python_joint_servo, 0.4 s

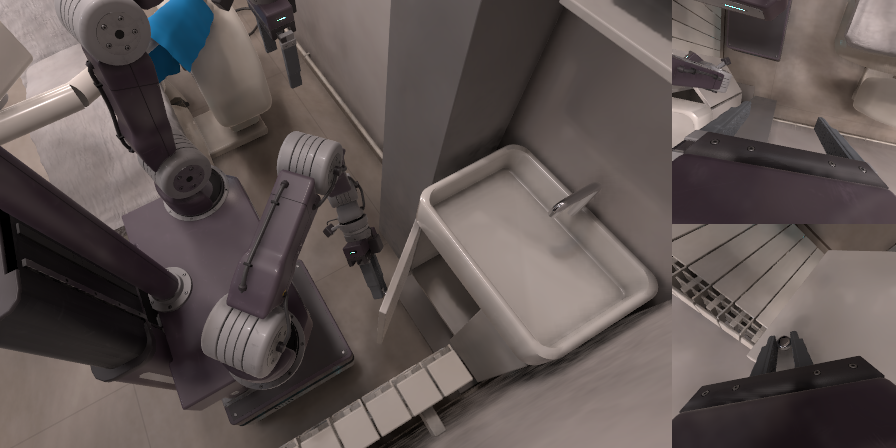R joints -40 67 98 -39 62 113, 330 -149 632, -6 -77 -63, 62 47 -63, 24. L joints 15 1 90 0 89 -15, 342 263 1005, 0 0 -100, 0 100 0, 110. Torso joints 485. Camera 165 -377 1552, 16 43 -89, 88 -48 -8
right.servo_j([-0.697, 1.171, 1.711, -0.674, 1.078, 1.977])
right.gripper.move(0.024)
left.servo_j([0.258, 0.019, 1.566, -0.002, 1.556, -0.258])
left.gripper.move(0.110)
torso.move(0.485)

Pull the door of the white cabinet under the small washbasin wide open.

right.servo_j([-0.728, 1.201, 1.509, -0.394, 1.217, 2.051])
right.gripper.move(0.000)
left.servo_j([0.259, 0.018, 1.569, -0.001, 1.555, -0.259])
